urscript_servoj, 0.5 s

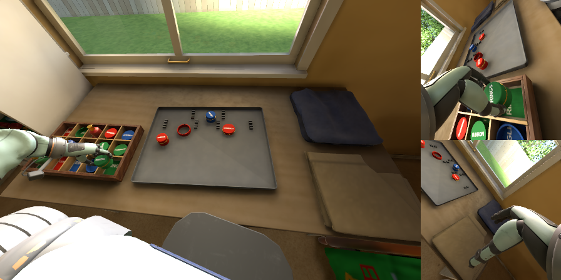R joints 88 147 -61 137 149 -67 10, 298 -363 342, -1 0 -100, 92 39 -1, 81, tips 13 -10 103, 18 89 104, 3 90 105. L joints -48 62 44 112 130 -72 -43, 239 507 86, 0 0 -100, -75 66 0, 29, tips 13 -10 105, 13 -66 105, 5 -38 53. Torso joints 201. Camera 156 26 549, 51 22 -83, 32 -95 -6
servoj([1.5406, 2.5589, -1.0729, 2.3991, 2.6029, -1.1648, 0.1737]) # right
rq_move(0) # right
set_thumb([0.013, -0.010, 0.103]) # right
set_index([0.018, 0.089, 0.104]) # right
set_middle([0.003, 0.090, 0.105]) # right
servoj([-0.8436, 1.0837, 0.7596, 1.9531, 2.2768, -1.2650, -0.7518]) # left
rq_move(162) # left
set_thumb([0.013, -0.010, 0.105]) # left
set_index([0.013, -0.066, 0.105]) # left
set_middle([0.005, -0.038, 0.053]) # left
set_torso([0.201])

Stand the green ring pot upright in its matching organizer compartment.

servoj([-0.7959, 1.0678, 0.6846, 1.9239, 2.2329, -1.2413, -0.7845]) # left
rq_move(211) # left
set_thumb([0.014, -0.022, 0.104]) # left
set_index([0.014, -0.054, 0.103]) # left
set_middle([0.005, -0.038, 0.052]) # left
